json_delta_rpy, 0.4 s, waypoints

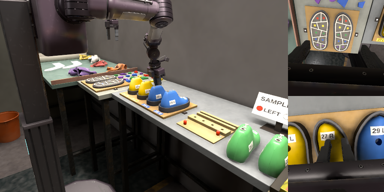R 553 -61 70, 22 1 -98, 1 -100 -1, 22. L 480 359 328, 0 0 -100, 0 -100 0, 110. Base. Camera -178 -926 430, 55 76 -35, 81 -59 0

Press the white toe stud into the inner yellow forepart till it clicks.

{"right": {"position": {"x": -1.1, "y": -5.3, "z": 7.6}, "rotation": {"roll": -0.7, "pitch": 0.4, "yaw": 0.0}}, "left": {"position": {"x": 3.5, "y": 0.7, "z": -1.2}}, "base": {"forward": 0.1, "left": 0.2, "turn_left": 0.1}}
